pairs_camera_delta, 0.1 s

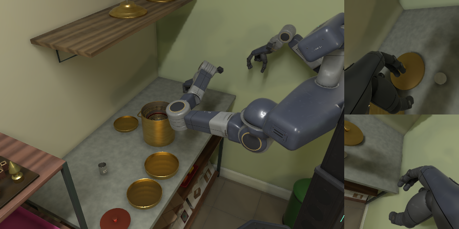R 438 -241 1496, 1 82 58, -72 -39 57, 54, tips 15 12 125, 24 81 125, 6 81 125, -10 40 66, -21 39 59. L 111 -88 1474, 2 81 58, 52 49 -70, 49, tips 15 -15 124, 24 -79 125, 6 -79 125, -10 -40 66, -21 -39 60. Base. Camera 970, -1 -81 -58

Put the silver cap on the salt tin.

R: position x=+0 y=+0 z=+0 grip=+1 thumb thumb_x=+0 thumb_y=+0 thumb_z=+0 index index_x=+0 index_y=+0 index_z=+0 middle middle_x=+0 middle_y=+1 middle_z=+0 ring ring_x=+0 ring_y=+0 ring_z=+0 little little_x=+0 little_y=+0 little_z=+0 | L: position x=+18 y=+20 z=+47 rotation rx=+0.2 ry=-2.3 rz=-1.1 grip=+1 thumb thumb_x=+0 thumb_y=+0 thumb_z=+0 index index_x=+0 index_y=-1 index_z=+0 middle middle_x=+0 middle_y=-1 middle_z=+0 ring ring_x=+0 ring_y=+0 ring_z=+0 little little_x=+0 little_y=+0 little_z=+0 | base forward=+0 left=+0 turn_left=+0.0
